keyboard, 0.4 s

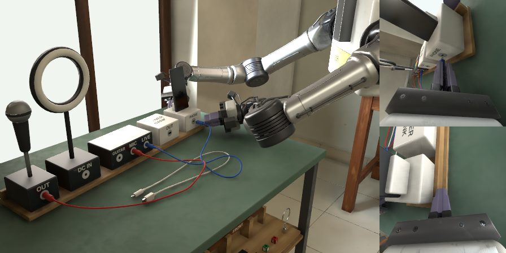R -65 486 1335, -18 65 -74, -86 26 43, 0. L 64 477 1217, -97 24 7, 25 94 25, 5. Base. Camera 529, 0 38 93, 100 0 0

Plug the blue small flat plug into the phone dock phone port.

R> d1 L> a7 w5 x5
